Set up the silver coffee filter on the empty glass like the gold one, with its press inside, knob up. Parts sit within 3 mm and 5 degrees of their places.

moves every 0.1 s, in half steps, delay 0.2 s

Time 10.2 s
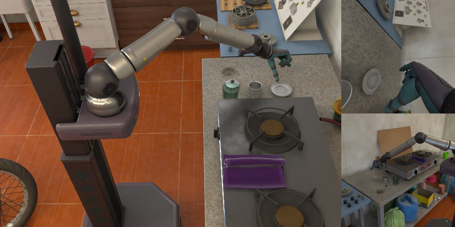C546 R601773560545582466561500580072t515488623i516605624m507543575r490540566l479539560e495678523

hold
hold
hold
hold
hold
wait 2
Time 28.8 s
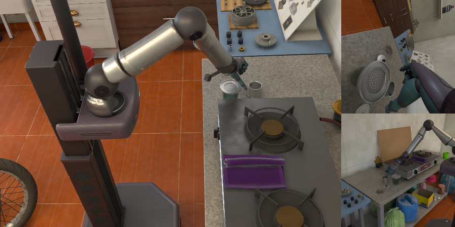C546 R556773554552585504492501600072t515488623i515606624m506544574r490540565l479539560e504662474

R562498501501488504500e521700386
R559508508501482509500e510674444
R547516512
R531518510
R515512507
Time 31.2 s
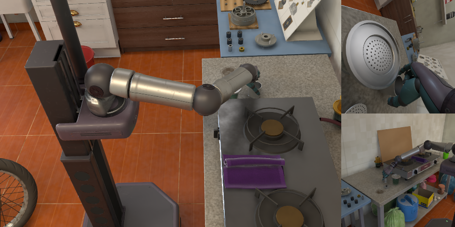C546 R570788557548587509481500598049t515503625i515590626m506544574r490540565l479539559e509709456

Rt500498499
hold
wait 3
R497498499500502500500t500513500i500490499
hold
Rt500513500i500490499
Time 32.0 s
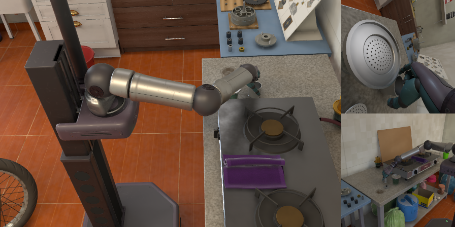C546 R570788557547588509481500598052t515501624i515592626m506544574r490540566l479539560e509709456

Rt500501500i500498500
Rt500504500i500494500m500500499r500500499l500500499
Rt501508500i501490500m500500497r500500497l500500497
Rt501511499i501489499l501500497
Rt501513499i501488499m500500497r500500497
R498498497m500500497r500500497l501501498
Rm500500497l501500498
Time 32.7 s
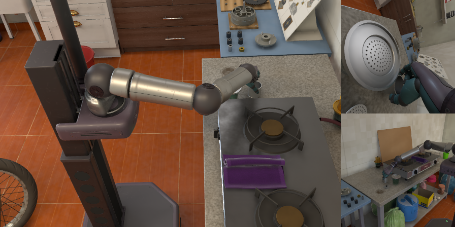C546 R570788557547588509482500598035t515513624i515581625m506544571r490540563l479539557e509708457

Rm500500497r500500497l500500498
R499496498m500500497r500500497l500500498
R499484498
R496468498m500500497r500501498l500501498
R489440495502504499500e501456487
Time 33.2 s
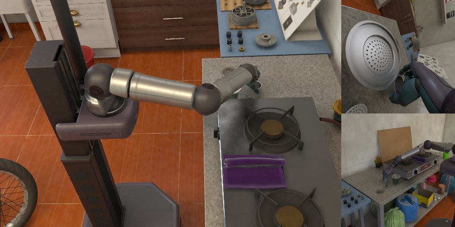C546 R570788557547588509482500598035t515513625i515581625m506544567r490540560l479540554e509708456

R480418492502508499500m500500497r500501498l500501498
R467398491500518500500
R459392489500526500500
R456406489500528500500m500501499r499501499l500501499e476320536
R455430487500526500500
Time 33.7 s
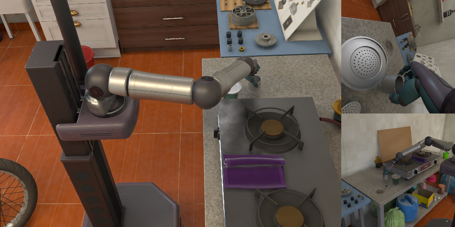C546 R567774556548587506488500599035t515513625i515581625m506544563r490541557l478541551e509687455

R457446486501522502500
R453454484499520503500e460388544
R440464480499522503500e474452486
R425474476501524502500e490504439
R424480474502522499500e496526427
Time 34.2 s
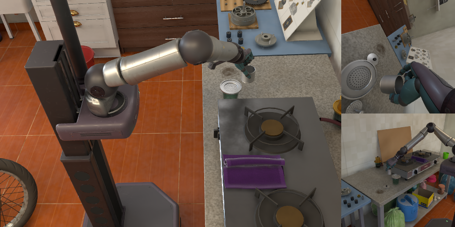C546 R559761553549587498503500600035t515513625i515581625m506545562r490542556l478542551e502661464

R429484478502518499500
R442490482
R454494486
R470496489
hold
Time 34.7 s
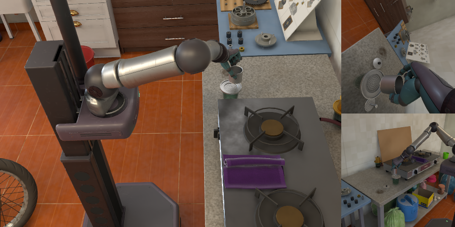C546 R544757548548588492517500599035t515513625i515581625m506545562r490542556l478542551e500663452

hold
R496498498
hold
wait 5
R497498499502500499500
R497500499
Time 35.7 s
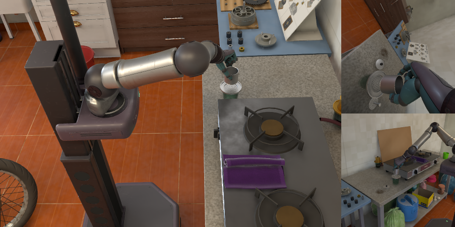C546 R541757547547588491517500598035t515513625i515581625m506545562r490542556l478542551e500663451

R496516498
R498532497
R498546497
R499546498
R497540499
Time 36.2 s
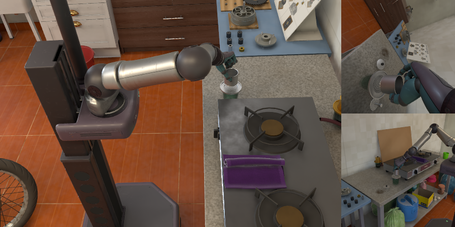C546 R541760547548588492517499598035t515513625i515581625m506545562r490542556l478542551e501666450

R498530501
hold
R497506499
hold
hold
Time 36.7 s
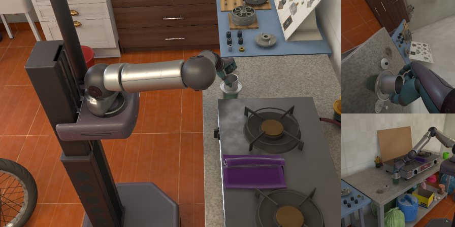C546 R541767548548588492517499598035t515513625i515581625m506545562r490542556l478542551e504674449

hold
R499498498500502500500t500509499i501491499r500501500
Rt500503500i500497500
Rt500499500i500501500r500499500
Rt500497500i500503500r500499500
Rt500495500i500505500
R499496498t500492500i500508500m500499505r500500503l500498504
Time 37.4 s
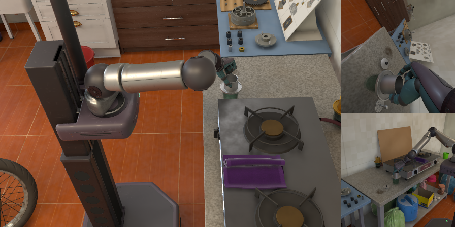C546 R541768548548588492518500598037t515512625i515582625m506545562r490542556l478542551e504675449

R499484498t500494500i500505500m500499506r500499504l500499503
R502470496500502500500t500497500m500501507r500499507l501498506
R522466483501506502500m500500506l501500503
R545474469502514506500m500500505r500500503l500500503
R557494463506524513500m500499504r500500502l500500502
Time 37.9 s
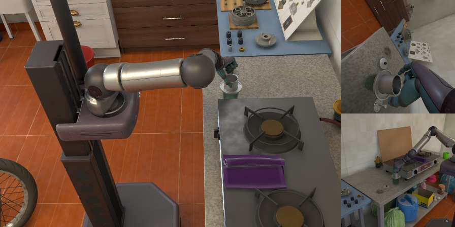C546 R542765547547588491519500598048t515504625i515589625m506544569r490540561l478540555e504673449

R558512465509532516500r500500502
R553526468511536519500r500500502
R549530469509540520500r500500502l501500501
R547530470509540520500
R547532470509540520500
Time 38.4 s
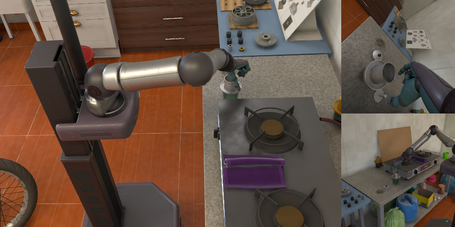C546 R553766541536592488537498593047t515504625i515589625m506544574r490540565l478540558e502670449

R551536468511538519500l500499501
R552538467510536518500
R545536469506526513500
R533530477
R519520485
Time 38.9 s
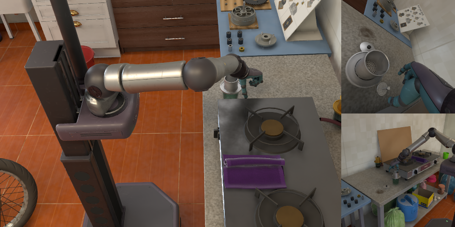C546 R563774534519597486562499579047t515504625i515589625m506544574r490540566l479539560e505676450

hold
hold
hold
hold
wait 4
R498498501
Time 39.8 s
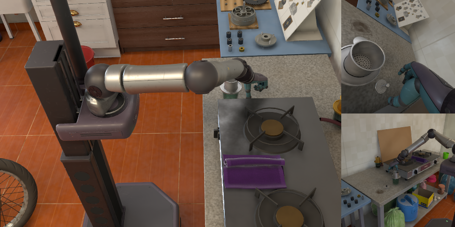C546 R566777532516598486565500576047t515504625i515589625m506544574r490540566l478539560e506679450

hold
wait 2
R497514499t500505500i500493500
R498532501t500511500i500487500
R498548501i500487500
R500552500t500510500i500488500
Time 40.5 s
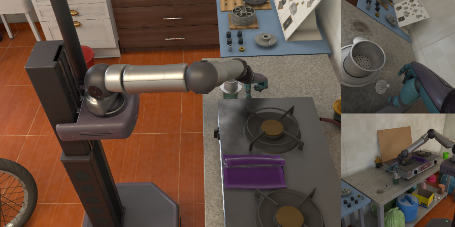C546 R566778532516598486565500576043t515507625i515585625m506544574r490540566l478539560e506680450

R497546499t500509500i500489500
R498534497t500509500i500495500
Rt500509500i500495500
Rt500502499i500496499
R497502499t500503500i500498500
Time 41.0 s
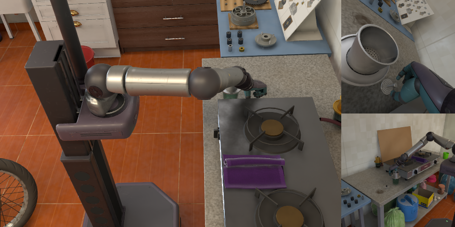C546 R567788533516598486565500576020t515522625i515569625m506543574r490540566l478539560e508687452

Rt500503499i500497499
Rt500508499i500494499m500500498r500500498l500501498
R499498498t500501500i500499500m500500501r500500499l501500500
Rt500504499i500496499m500500499r500500499l501500499
Rt500497501i500504501m500500501r500500501l500500501
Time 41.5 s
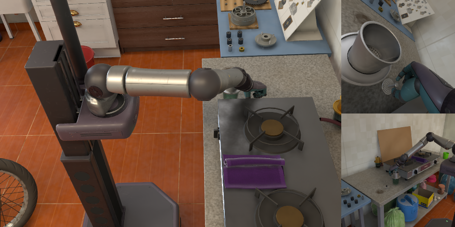C546 R567788533516598486565500576010t515529624i516564625m506543574r490540565l479539559e508688452

Ri499503501m500500501l500500501
hold
Rt500505500i500496500
R498498497501498502500
Rt500506500i501494500
Rt500505500i500495500
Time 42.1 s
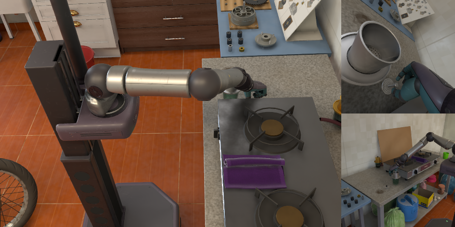C546 R567788533516598486565500576010t515529625i515565625m506543574r490540566l479539560e508688452

R498498497t500504500i500495500
Rt500504500i500495500
Rt500502499i500498499
Rt500506498i501494498m500500498r500500499l500500499
Rt501510496i502490496m500500497r500500497l501500497
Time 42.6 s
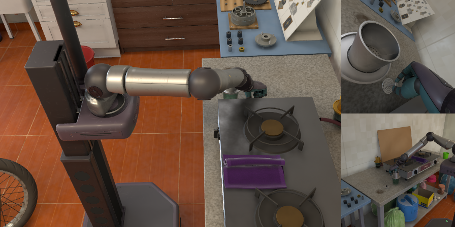C546 R567788532516598487564500577002t515534625i516559626m506543574r490540566l479539560e508687452

Rt501512496i502489496
R497490499i502489496m500500497r500500497
R497474499m500500497r500500497l501500497e497488495
R494446502m500500497
R487416506502496499500m500500497r500500497
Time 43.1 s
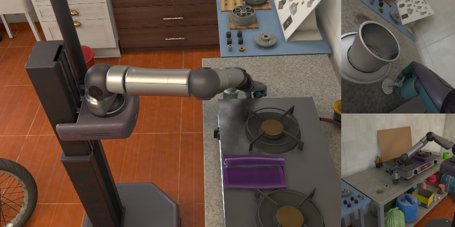C546 R567788532516598487564500577000t515535624i516558625m506544571r490540563l479539557e508687452

R481388511502490499500m500500497r500500497l500500498
R473374514500484500500e471414486
R466366518500478500500m500500497r500501497l500501498e467418484
R457368522500476500500e465430478
R444382531500474500500e469444480
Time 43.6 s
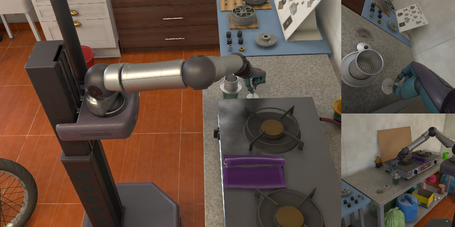C546 R564768534517598488559500581000t515535624i516558625m506544567r490540559l479539553e504674450

R427408543500476500500m500501498r499501499l500501499e476456490
R417438549500480500500
R419466548500486500500
R431484540m500500499r500502499l500501499
R447496532501496502500
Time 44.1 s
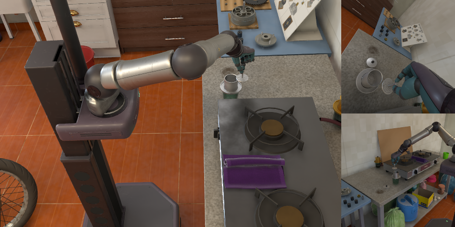C546 R551748542519598491545499589001t515535624i516558625m506545564r490541557l479541552e498662447

R465500519
R480502509501498502500
hold
hold
hold
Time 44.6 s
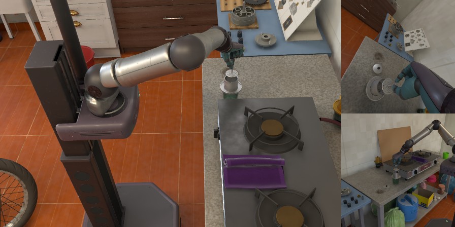C546 R542747548519598492543499590001t515535624i516558625m507545563r490543556l478542551e497657451

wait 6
R496512498501500497500
R496528498502500496500
R496540498502500496500e512520504
R496546498e517528503
R496548498e518534502
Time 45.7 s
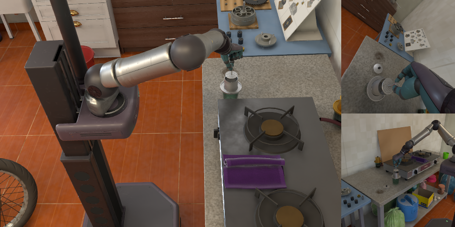C546 R542751548520598493542498591001t515535624i516558625m507545563r490543556l478542551e498658451

R497548499
R497548499
R499546498
R497540499
R499530498
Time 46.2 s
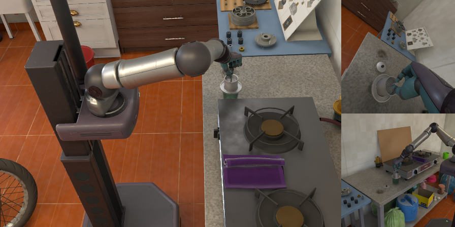C546 R542761548520598493542498591001t515535624i516558625m507545563r490543556l478542551e501664452

R497518499
Rt502511497
hold
hold
hold
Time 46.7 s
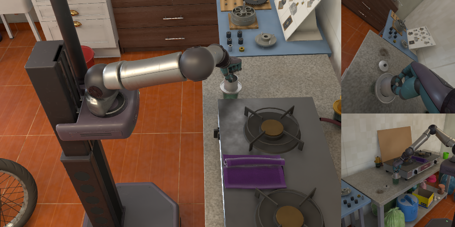C546 R542766548520598493542498591001t516535624i516558625m507545563r490543556l478542551e503669452

hold
Rt501506498i501495498
Rt499500500i500499500
R499498498500498500500t500498500i500502500
hold
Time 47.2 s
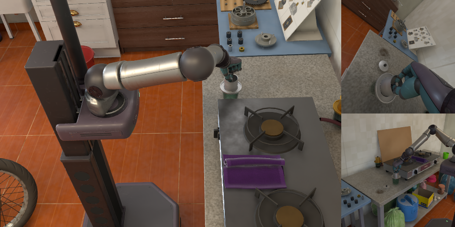C546 R542766548520598493542498591002t516535624i516559625m507545563r490543556l478542551e503669452

hold
R498496497
R498484497t500499500m500500501
R498470501m500498504r500498503l500499501
R502454521501500497500t499499500i499501500m500499507r500498507l501498505
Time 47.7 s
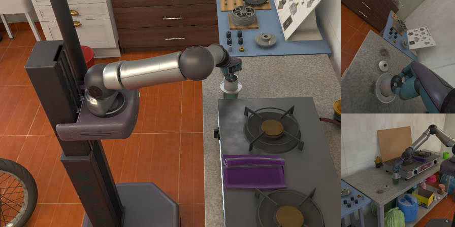C546 R542766548520598493542498591004t516533624i516560625m507545563r490543556l478542551e503668453

R505448543499498496500m500499505r500499505l500498504
R510470571497492488500r500500503l501499506
R513500590492484481500m500500502r500500502l500499504e525520580
R511534590489480474500m500500502l501499504e534548581
R510556578489476469500m500500502r500500502l500500502
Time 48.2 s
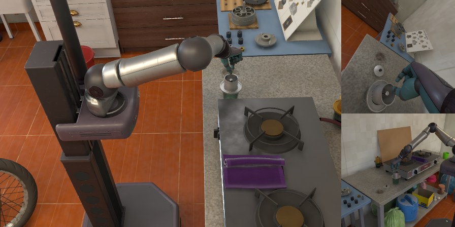C546 R543758556524597493539497592005t515533624i515561625m507543569r490541562l478540556e502663457

R505574564489476466500m500500502r500500502
R503582554489476466500m500500502r500500502
R502584542491480472500m500500502
R500576536493484478500m499500502r500499501
R501562526
